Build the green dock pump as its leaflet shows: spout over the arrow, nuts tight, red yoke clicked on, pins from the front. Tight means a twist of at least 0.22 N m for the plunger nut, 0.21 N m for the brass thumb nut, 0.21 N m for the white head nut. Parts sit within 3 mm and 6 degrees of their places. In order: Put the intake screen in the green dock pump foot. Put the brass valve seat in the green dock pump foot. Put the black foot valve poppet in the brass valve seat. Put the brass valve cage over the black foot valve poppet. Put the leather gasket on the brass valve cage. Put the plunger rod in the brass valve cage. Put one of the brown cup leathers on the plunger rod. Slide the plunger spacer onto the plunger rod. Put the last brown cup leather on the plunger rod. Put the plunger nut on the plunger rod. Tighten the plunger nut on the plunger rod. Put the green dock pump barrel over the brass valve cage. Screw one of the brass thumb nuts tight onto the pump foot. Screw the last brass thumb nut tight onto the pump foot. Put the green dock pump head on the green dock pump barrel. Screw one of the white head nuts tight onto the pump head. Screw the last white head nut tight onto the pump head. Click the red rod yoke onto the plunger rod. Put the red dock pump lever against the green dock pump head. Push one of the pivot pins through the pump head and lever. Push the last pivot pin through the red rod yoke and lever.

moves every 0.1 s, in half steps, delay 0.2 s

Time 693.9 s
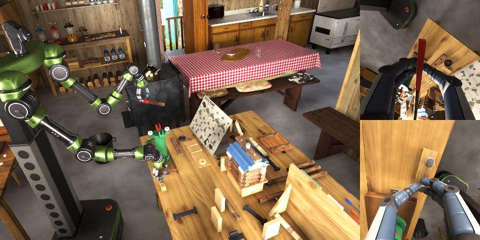C533 R448782532493600495421491439004t500490645i512509646m488513646e353708515 L417709658499594465571526565006t500511644i512488646m488488646e345710640

R497428499 L541490399504518492500
R497408499499496496500 L551486379505520492500
R497398499503478480500 L555482366508522493500
R495396504504456458500 L558480363509520497500
R488398509504436437500 L555478362510520498500t500478489i500523489
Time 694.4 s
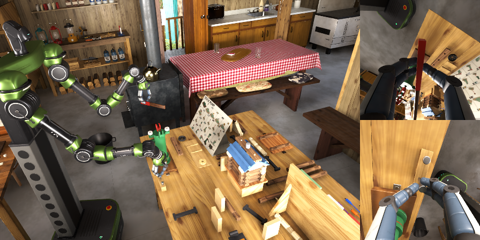C533 R448773532494600495421492439004t500490644i512509646m488513646e351709515 L422709646499594466577522560006t500511644i512488646m488488646e348709635

R482398515502424420500 L553478361513520501500
R472398523498420409500 L550476360513518501500
R462398531493422400500 L549476358515518501500
R456396542488430393500 L549478358515518501500
R449394551486436388500t500511495i500493497m500489495 L547482357517518500500
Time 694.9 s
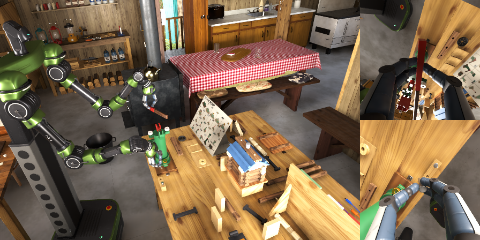C533 R447754534533594502453518414004t500490644i512509646m488513646e335718512 L434705620495597474584518551006t500511644i512488646m488489646e356705623

R443394558483446387500 L545488357516518498500
R438396564483454387500 L543494358518520496500
R438406564484464393500 L541502363517520494500
R441418560485474401500 L538508373514520493500
R447434554486482416500 L532514390511518489500
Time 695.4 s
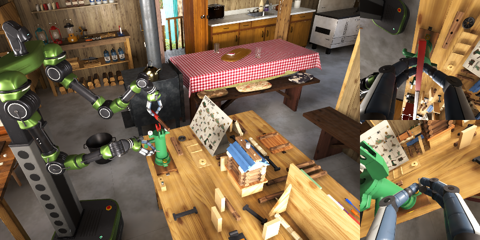C533 R439733544583551520510522403003t500490644i512509646m488513646e309724511 L444703593492599486590513542006t500511644i512488646m488489646e364697607

R457448546487488432500 L525516412507516491500
R470466533491492454500 L515512443504512492500
hold
hold
hold
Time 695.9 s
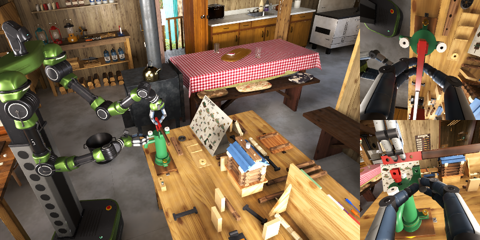C533 R430720554595504530530502405003t500490644i512509646m488513646e297724509 L450706572496600495595506531006t500511644i512489646m488489646e366692596

Rt500509497i500494498m500490496
Rt500507498i500496499m500491497
hold
Lm500524486
L497498503
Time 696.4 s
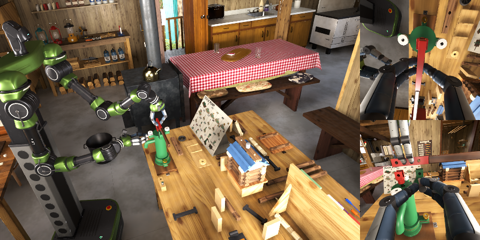C533 R430719556595500531531500405004t500490645i512509646m488512646e296724509 L451706571497600495595505530006t500511644i512489646m488489646e365692595

R499498503 L498498505
hold
hold
hold
hold
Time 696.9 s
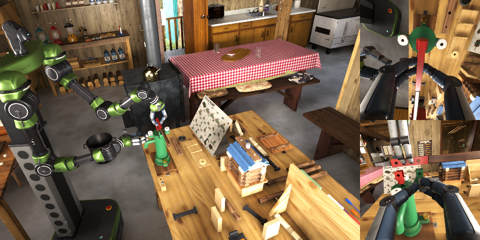C533 R430719556595500531531500405004t500489645i512509646m488512646e296724509 L451706571497600495595505530006t500511644i512489646m488489646e365692595

hold
hold
hold
L496506501
L496512500
L496514500
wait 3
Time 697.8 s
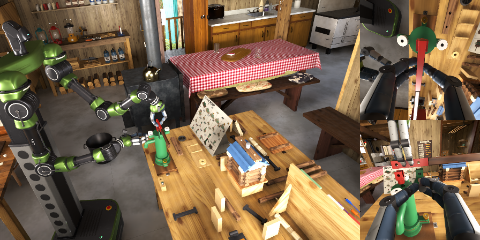C533 R430719556595500531531500405004t500489645i512509646m488512646e296724509 L451708571497600495595505530006t500511644i512489646m488489646e365693596

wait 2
L496502501
L497506503
L497510503
L497510503
L496512501
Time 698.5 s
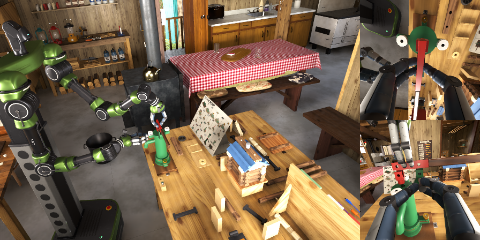C533 R430719556595500531531500405004t500489645i512509646m488512646e296724509 L450709571497600495595505530006t500511644i512489646m488489646e364694596

L496512501
L498496501
hold
hold
hold
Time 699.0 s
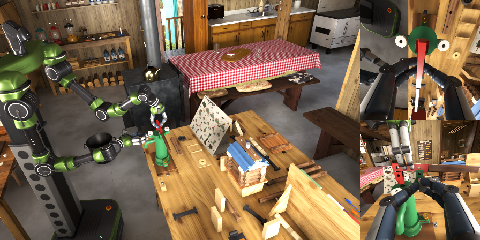C533 R430719556595500531531500405004t500489645i512509646m488512646e296724509 L450710571497600495595505530006t500512645i512489646m488489646e364694596

hold
hold
L494498502
L495500504
L497502503
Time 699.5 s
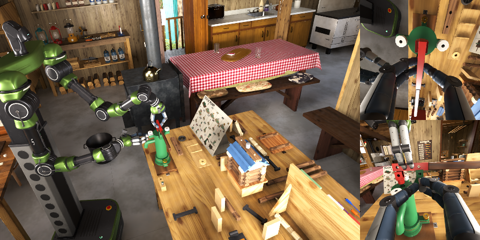C533 R430719556595500531531500405004t500489645i512509646m488512646e296724509 L451710572497600495595505530006t500512645i512489646m488489646e364694596

L499500503
L500500500
hold
L499500498
L497498499
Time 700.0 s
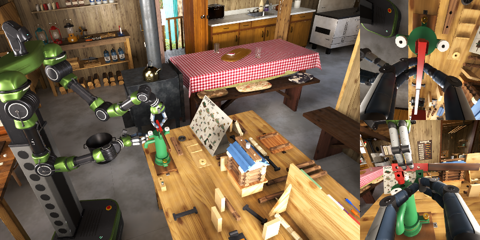C533 R430719556595500531531500405004t500489645i512509646m488512646e296724509 L451710572497600495595505530006t500512645i512489646m488489646e364694596

L495496498
L494496500
hold
L495498504
hold
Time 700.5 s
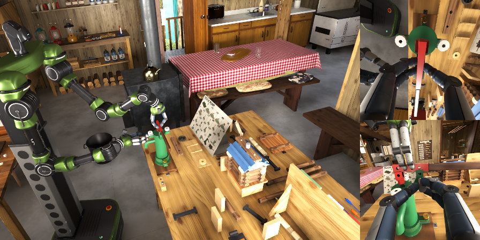C533 R430719556595500531531500405004t500489645i512509646m488512646e296724509 L451711571497600495595505530006t500512645i512489646m488489646e364694596

L498498505
hold
L498496501
hold
hold
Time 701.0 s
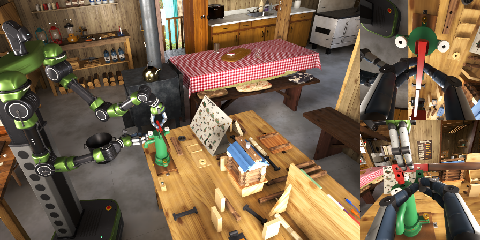C533 R430719556595500531531500405004t500489645i512509646m488512646e296724509 L450711572497600495595505530006t500512645i512489646m488489646e363695596

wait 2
L498500501
L498504501
L498508501
L498510501502500499500
L498510501
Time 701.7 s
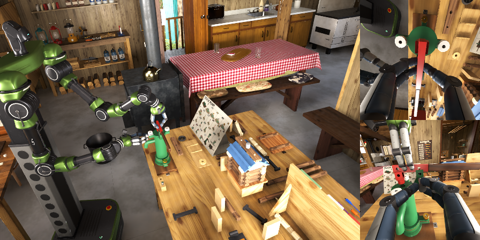C533 R430719556595500531531500405004t500489645i512509646m488512646e296724509 L451712572497600495595505530006t500512645i512489646m488489646e364694596

L498512501
L498512501
L498512501
L499512503
L499512503
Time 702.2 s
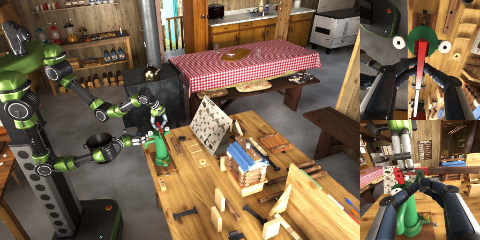C533 R430719556595500531531500405004t500489645i512509646m488512646e296724509 L451714571497600496595504530006t500512645i512489646m488489646e363695596

L499510503
hold
hold
L498498501
Li500522488m500523488
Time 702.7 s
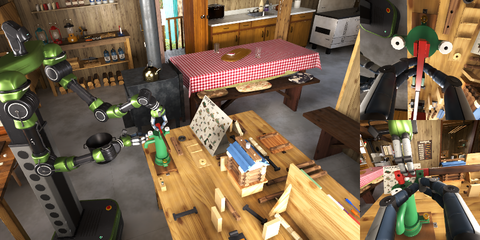C533 R429719556595500531531500405004t500489645i512509646m488512646e296724509 L451716571497600496595504530006t500512645i512489646m488489645e362696596

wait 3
L499498503
R505498507500506500500
R519496516499518503500
R530494523499524503500
R534494523
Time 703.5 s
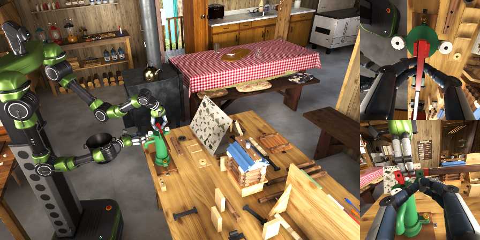C533 R430719556596500529529500404004t500489645i512509646m488512646e297724509 L451716571497600496595504530006t500512645i512489646m488489645e362696596

R528496517500512500500
R519498510
hold
hold
hold
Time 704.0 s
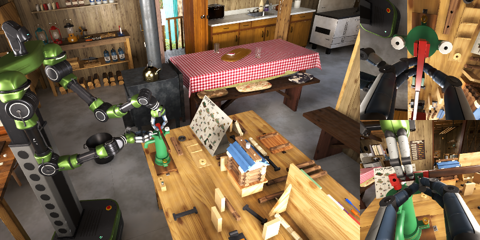C533 R436718559598501520520500402004t500489645i512509646m488512646e300724510 L451716571497600496595504530006t500512645i512489646m488489645e362696596

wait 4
R501498502
R503498503
R508498504
R510498505 Li500523487m500522489
R511498507
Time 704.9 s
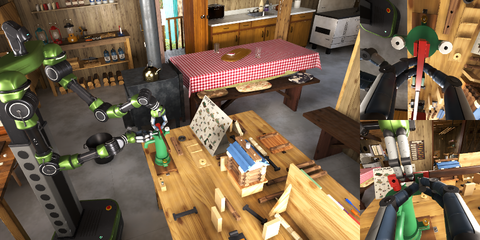C533 R437718559598501519519500402004t500489645i512509646m488512646e301724510 L451716571497600496595504530006t500512645i512489646m488489645e362696596

R511500507
R511500507
R511500507
R511498507
R513498506
